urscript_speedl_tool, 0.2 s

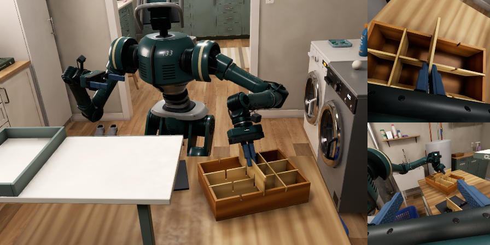R -310 455 1319, 92 7 -38, -38 -9 -92, 110. L 182 648 981, 13 80 -59, -98 0 -22, 4. Base. Camera 1632, -3 44 90, 100 7 0

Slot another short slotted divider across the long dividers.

speedl(in_tool([0.000, 0.000, 0.000, 0.00, 0.00, 0.00]), a=5) # right
rq_move(0) # right
speedl(in_tool([-0.022, -0.001, 0.011, 0.00, 0.10, 0.00]), a=5) # left
rq_move(255) # left
set_base([0.000, 0.000, 0.00])
